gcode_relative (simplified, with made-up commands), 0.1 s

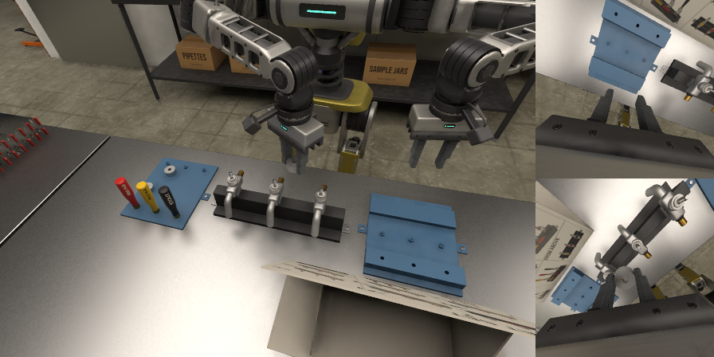R 473 60 1056, 0 -1 -100, -47 -88 1, 33. L 378 313 1056, 0 0 -100, 29 -96 0, 40. Base. Camera 896 223 1498, -60 -33 -73, -40 91 -8

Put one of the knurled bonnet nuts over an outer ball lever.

T1 G91 G1 X-1.3 Y18.4 Z-6.8 A0.0 B0.0 C0.0 S22.6
